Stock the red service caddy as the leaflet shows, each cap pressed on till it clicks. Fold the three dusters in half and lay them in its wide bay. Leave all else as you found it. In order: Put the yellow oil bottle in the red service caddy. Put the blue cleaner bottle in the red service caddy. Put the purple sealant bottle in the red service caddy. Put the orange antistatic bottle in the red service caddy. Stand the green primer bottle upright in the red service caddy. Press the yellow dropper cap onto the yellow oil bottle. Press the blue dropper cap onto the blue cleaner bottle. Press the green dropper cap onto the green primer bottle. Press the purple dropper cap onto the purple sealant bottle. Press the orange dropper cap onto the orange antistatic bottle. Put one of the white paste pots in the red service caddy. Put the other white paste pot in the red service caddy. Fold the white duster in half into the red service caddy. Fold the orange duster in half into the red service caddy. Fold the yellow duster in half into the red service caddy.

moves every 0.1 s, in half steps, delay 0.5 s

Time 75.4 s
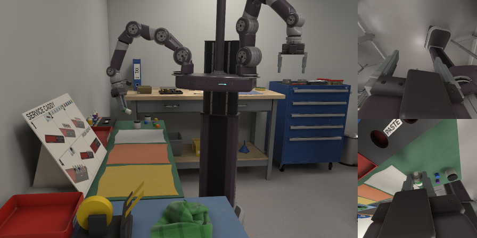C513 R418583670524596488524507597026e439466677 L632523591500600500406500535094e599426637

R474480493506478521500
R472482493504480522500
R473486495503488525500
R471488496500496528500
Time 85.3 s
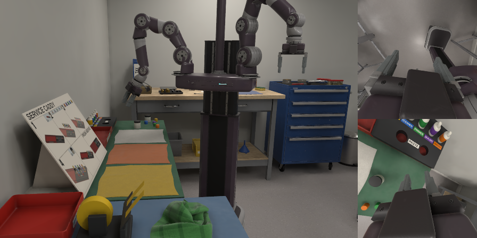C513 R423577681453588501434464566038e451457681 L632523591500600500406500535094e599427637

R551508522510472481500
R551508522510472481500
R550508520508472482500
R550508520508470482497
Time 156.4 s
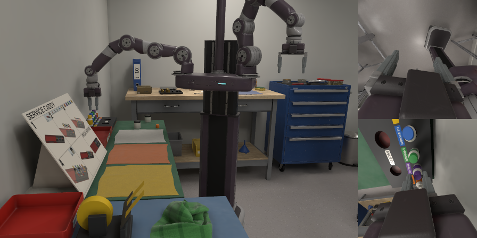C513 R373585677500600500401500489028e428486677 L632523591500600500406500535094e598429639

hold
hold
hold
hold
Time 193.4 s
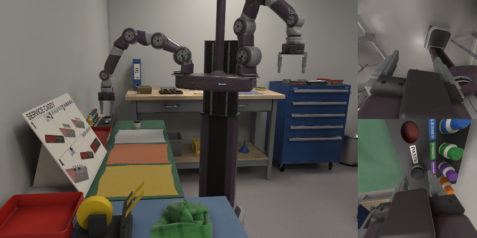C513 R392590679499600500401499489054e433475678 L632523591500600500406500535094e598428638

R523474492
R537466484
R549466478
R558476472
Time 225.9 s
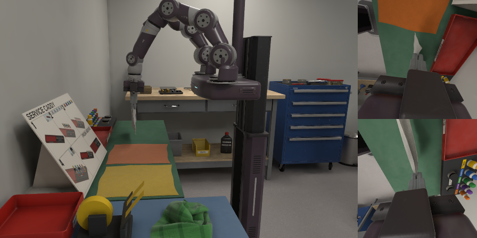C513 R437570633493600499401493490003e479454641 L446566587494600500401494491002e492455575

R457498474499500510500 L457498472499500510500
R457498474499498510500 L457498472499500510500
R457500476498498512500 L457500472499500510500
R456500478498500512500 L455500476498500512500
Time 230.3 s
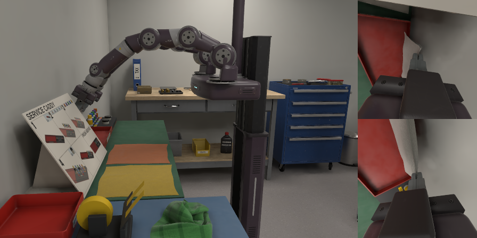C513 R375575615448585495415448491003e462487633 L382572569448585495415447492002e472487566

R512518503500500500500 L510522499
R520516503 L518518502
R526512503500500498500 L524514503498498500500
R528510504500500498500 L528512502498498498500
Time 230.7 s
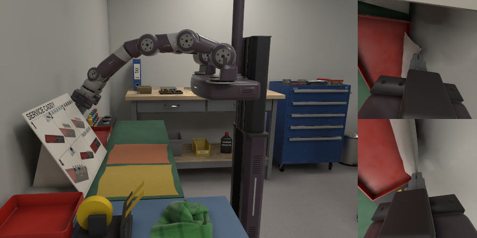C513 R374580615448585494415447491003e461492633 L380577569448585495415447492002e471493566

R528510504500500498500 L528512502501500496500
R528514504501500496500 L530514502
R524512503 L526514501501500496500
R526516503501500496500 L528518502
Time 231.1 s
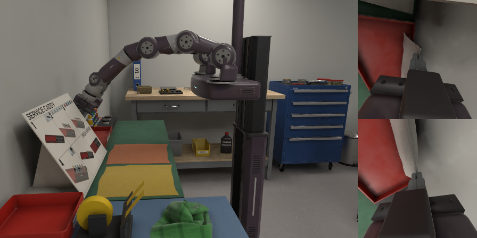C513 R377584615448585494415448491003e461492633 L382582569448585495415447491002e471494566

R526516503501500496500 L526518501501500496500
R526516503502500496500 L526518501501500496500
R524516503502500496500 L526518501499500496500
R524516503501502496500 L528518502499500496500
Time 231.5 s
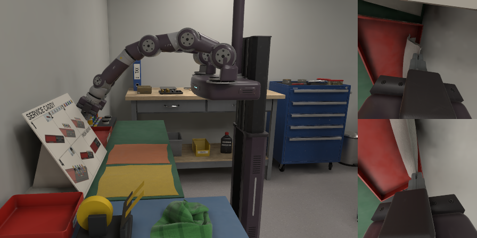C513 R382587616450586494414450491003e462491633 L388585569450586495414449491002e472493567

R524516503501502496500 L526518501501500496500
R524516503501500496500 L526518503501500494500
R524516503501500496500 L524520501501500494500
R524518505501500494500 L524522501501500494500
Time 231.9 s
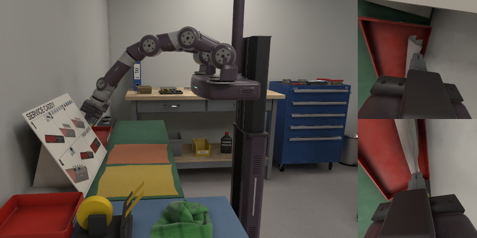C513 R386590616453588495413452491003e463491632 L393589570452588495413452491002e473493567

R522518503501500494500 L524520501501500494500
R520520503501500494500 L524522503
R522520503501500494500 L524522503499500494500
R522520503501500494500 L524522501
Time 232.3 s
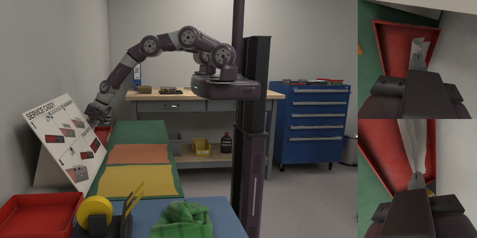C513 R391594617455589495411455491003e463491632 L397593570456589496411455491002e473493567

R522520503502500496500 L522520501501498494500
R520520503502500496500 L524522501
R520518503 L522520501501500496500
R516512502500500498500 L516516502
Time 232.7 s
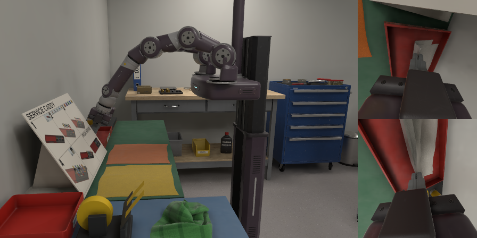C513 R395599617459591495409459491003e463493632 L402598571459591496409459491002e473495568

R510508501 L512510502
hold
R504500501
hold
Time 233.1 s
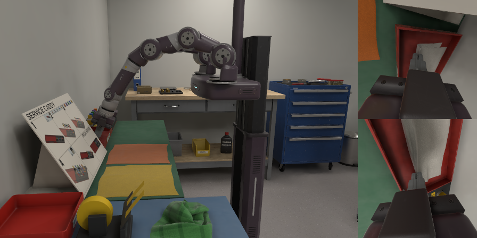C513 R399603617462592496408462490003e463495632 L406603571462592496408462490002e474497568

hold
R502496500500500500510 L504496499500500500510
R504494501500500500521 L504496499500500500522
R504494501 L504494499
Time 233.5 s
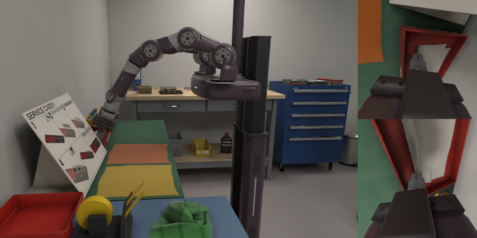C513 R400605618463593496408462490003e463496632 L407605572462593496408462491002e474498568

R504492501 L504492501
R506488501 L506488501
R508484501 L508486501
R510480499 L510480501
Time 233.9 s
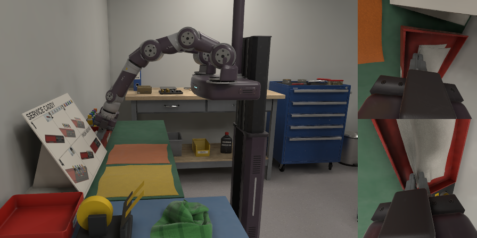C513 R400604618463593496408463490024e463495632 L407604571463593496408462491024e474497568

R512474500 L514474502
R516466502 L514466502
R520460503 L518460502
R522452501 L522452503
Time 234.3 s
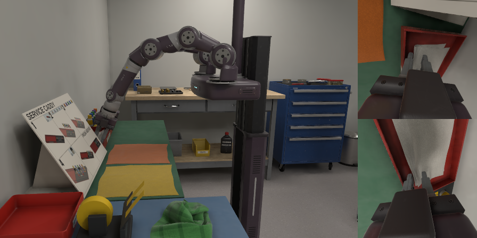C513 R400602618463593496408462490024e463493632 L408603571462593496408462491024e474495568

R524448501 L524446503
R524448503 L524448503
R522454503 L520454503
R514472500 L514472502
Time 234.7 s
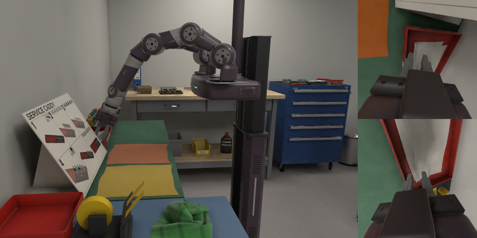C513 R403596618462593496408462490024e465486632 L410596572462593496408462491024e476489568

R506490499
hold
hold
hold
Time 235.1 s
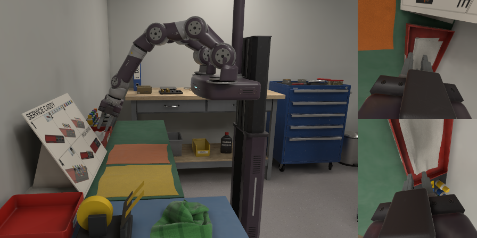C513 R407586619462593496408462490024e469476633 L415586572462593496408462490024e480479568

hold
L504496501
R504498501 L504496501
R504498501
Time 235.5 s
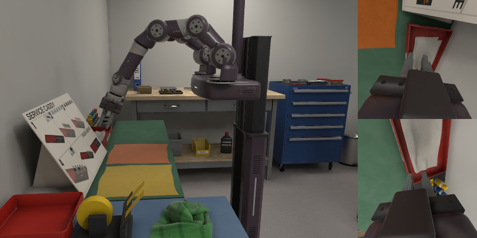C513 R407585618463593496408462490024e469475633 L415585572463593496408462491024e481477568

hold
hold
R518496500501502492500 L518496502501500492500
R536494503502502484500 L534494502500502484500
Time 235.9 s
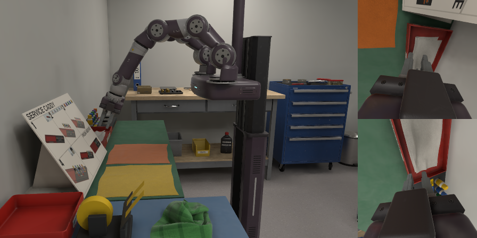C513 R408585619463593496408462490024e470475633 L415585572463593496408462491024e481477568

R554490503503504476500 L550492502501504476500
R568490505502504470500 L560492504502504470500
R572488501502504468500 L566490502504504468500
R571490499502504466503 L567490498504504468500
R566490488504504470500 L562490490504502470500
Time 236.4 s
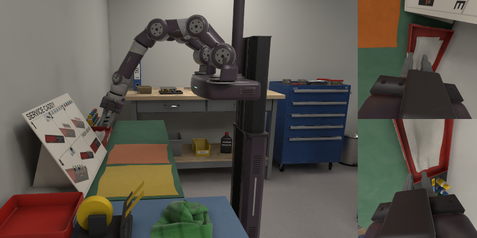C513 R411584619468595497406467491024e469473632 L418584572468595496406467491024e481475568

R559492477503502476504 L555494479503502474507
R551496464502502486500 L547496464502502484500
R542498455501502494505 L542498453499500494510
R539500446 L537500444498500498500
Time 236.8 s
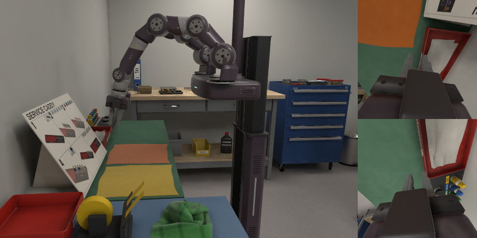C513 R425582619489599499401489493027e471468632 L431582573488599499401488493024e481471568

R536500440500500500506 L536502438500500500506
R534502436 L534502436500500500500
R532502436498500500505 L532502436500500500505
R532502438 L532502438
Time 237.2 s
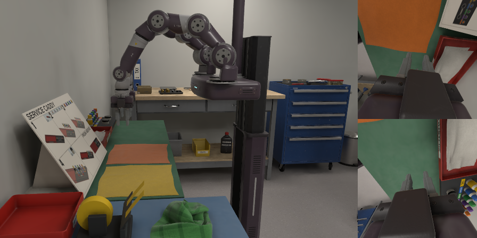C513 R435582612500600500400500495036e473467627 L440582566500600500400500494036e482468563

R532502438498500500505 L532502438498500500505
R534502438 L534502438
R534502440500500500506 L532502438498500500506
R532502440 L532502438
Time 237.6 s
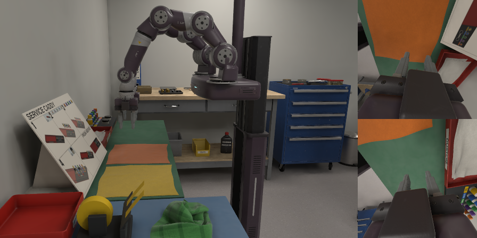C513 R442582599500600501400500495047e477467619 L447582553500600500400500494047e484465555

R532506442 L532506440
R529516447 L529516447
R524528455 L524528457
R518544466 L518542466
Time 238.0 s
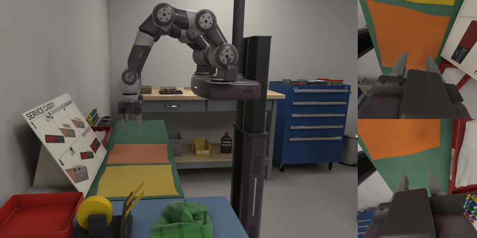C513 R448583586500600501400500495058e481469610 L453583540499600500400499494058e487464546

R513552473498500500503 L513550473498500500503
R510544483 L512544481
R507528491 L507528489500500500500
R504512497 L506512497
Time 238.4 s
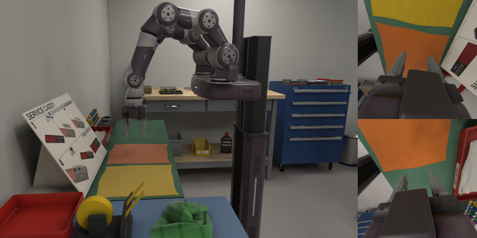C513 R454587574500600501400500495058e485473603 L459587528500600500400500494058e488466538

hold
hold
hold
L500498502
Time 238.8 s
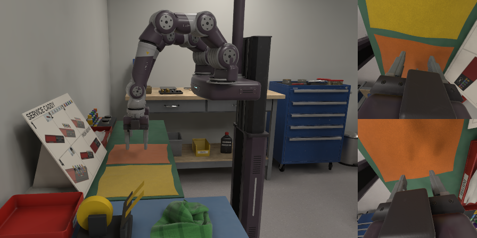C513 R456596570500600501400500495061e484481599 L461596524500600500400500494061e486474534

hold
R499498504 L500498502
L498498504
hold
hold
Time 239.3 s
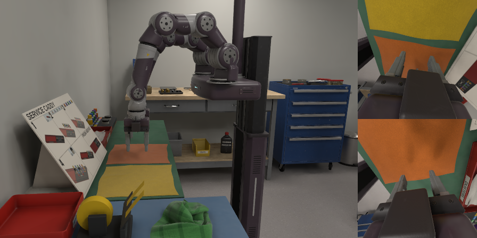C513 R456596570500600500400500495061e484482599 L461596524500600500400500494061e486474534

hold
R503506504 L503506504
R505514507500498500500 L505514509
R509522511 L507524511
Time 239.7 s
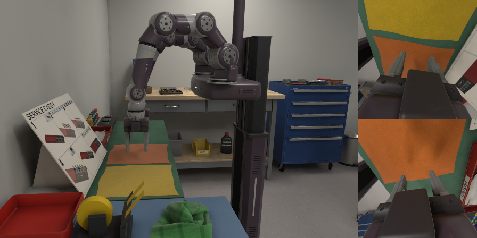C513 R456596570500600500400500495061e484482599 L461596524500600500400500494061e486474534

R509528511 L506528513500500498500
R507532509 L507532511
R505532507 L503530506
R503526504 L503524504
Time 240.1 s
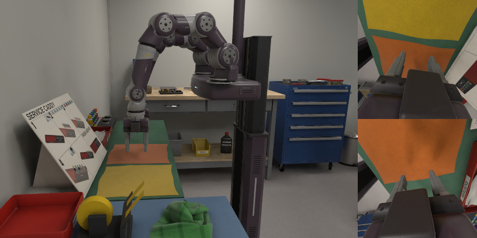C513 R456598570500600500400500495061e484483599 L461598524500600500400500494061e485476534

R504516502 L502514502
L502506502
hold
hold
